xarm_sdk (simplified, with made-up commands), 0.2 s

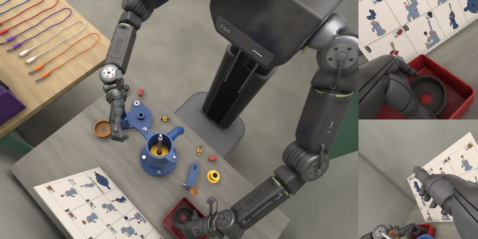R 487 -73 280, -12 99 -4, 99 12 -1, 0, tips 54 80 67, 20 68 88, 4 71 93, -11 65 89, -27 58 77. L 549 225 33, -10 -36 -93, -96 27 0, 55, tips 12 8 104, 13 -82 106, 6 -37 59, -8 -34 52, -18 -33 47. Base. Camera 616 144 962, -34 -20 -92, -68 73 9
right.set_servo_cartesian([486.7, -73.0, 279.7, -171.5, -87.4, 88.6])
right.set_gripper_position(0)
right.move_thumb(53.9, 80.3, 67.4)
right.move_index(19.8, 67.7, 87.9)
right.move_middle(4.2, 71.0, 93.0)
right.move_ring(-10.7, 65.3, 88.6)
right.move_little(-26.7, 57.6, 76.6)
left.set_servo_cartesian([548.7, 224.9, 32.9, 179.9, -22.1, -105.5])
left.set_gripper_position(577)
left.move_thumb(12.0, 7.9, 104.0)
left.move_index(13.3, -82.1, 106.0)
left.move_middle(5.6, -36.7, 58.5)
left.move_ring(-8.0, -34.1, 52.0)
left.move_little(-17.9, -33.3, 47.0)
base.move(0.0, 0.0, 0.0)

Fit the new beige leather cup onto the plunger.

right.set_servo_cartesian([490.1, -115.9, 277.7, -176.4, -77.5, 91.9])
right.move_thumb(53.4, 80.8, 67.5)
right.move_index(19.9, 67.8, 87.9)
right.move_middle(4.2, 71.1, 93.0)
right.move_ring(-10.7, 65.4, 88.7)
right.move_little(-27.1, 57.5, 76.8)
left.set_servo_cartesian([549.7, 225.4, 72.0, 183.4, -21.8, -105.4])
left.set_gripper_position(587)
left.move_thumb(12.0, 8.0, 104.2)
left.move_index(12.3, -85.1, 105.0)
left.move_middle(5.6, -36.7, 61.5)
left.move_ring(-8.0, -34.1, 54.0)
left.move_little(-17.7, -33.4, 47.1)
base.move(-0.2, -0.1, 0.0)
